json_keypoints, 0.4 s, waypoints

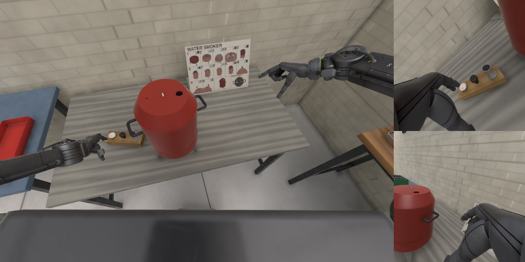R 544 -257 422, -17 55 -82, 80 57 21, 59, tips 13 -9 104, 13 88 104, 5 36 62, -8 34 55, -18 32 50. L 411 415 178, 0 0 -100, -97 -23 0, 81, tips 13 11 103, 20 -89 104, 5 -90 105, -8 -34 55, -18 -33 50. Base. Head 0 59. Camera 121 0 816, 51 0 -86, 0 -100 0
{"right": {"points": [565.1, -322.6, 520.6, 512.8, -279.4, 414.1, 575.7, -234.6, 430.6], "thumb": [12.7, -9.4, 103.6], "index": [12.6, 87.7, 104.2], "middle": [5.0, 36.5, 62.1], "ring": [-8.3, 34.3, 55.4], "little": [-17.6, 32.5, 50.2]}, "left": {"points": [410.6, 415.7, 297.5, 362.3, 403.8, 177.3, 460.2, 426.8, 177.7], "thumb": [13.1, 10.7, 103.2], "index": [20.2, -89.1, 104.3], "middle": [5.2, -89.8, 105.1], "ring": [-8.0, -34.0, 55.4], "little": [-17.7, -33.1, 50.2]}, "base": [0.0, 0.0, 0.000], "head": [0.002, 1.030]}

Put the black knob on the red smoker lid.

{"right": {"points": [565.3, -322.7, 520.5, 512.9, -279.4, 414.0, 575.7, -234.6, 430.6], "thumb": [12.8, -9.2, 103.7], "index": [12.5, 87.8, 104.6], "middle": [5.0, 36.5, 62.2], "ring": [-8.4, 34.4, 55.4], "little": [-17.4, 32.5, 50.2]}, "left": {"points": [459.2, 413.4, 272.5, 421.0, 404.1, 152.3, 498.5, 422.3, 152.6], "thumb": [12.5, -4.7, 104.2], "index": [20.1, -76.2, 105.6], "middle": [5.2, -74.0, 105.1], "ring": [-8.0, -34.0, 55.5], "little": [-17.6, -33.1, 50.3]}, "base": [0.1, -0.2, 0.000], "head": [-0.001, 1.031]}
